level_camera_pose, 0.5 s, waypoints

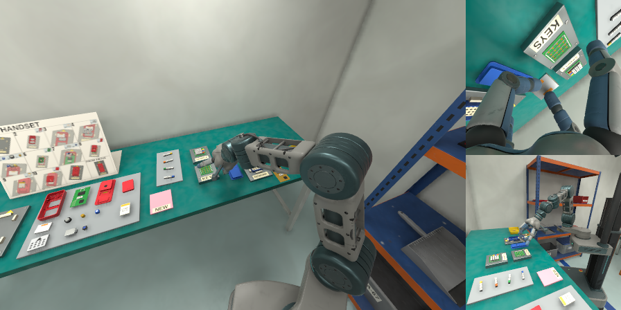R -55 549 567, -25 77 58, -26 -63 73, 13, tips 0 -17 155, 97 0 156, 0 15 155, -98 0 155. Camera 648, 0 67 74, 100 0 0
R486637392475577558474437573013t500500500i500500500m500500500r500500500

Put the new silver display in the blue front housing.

R517642409498600509465491593000t500506497m500489494
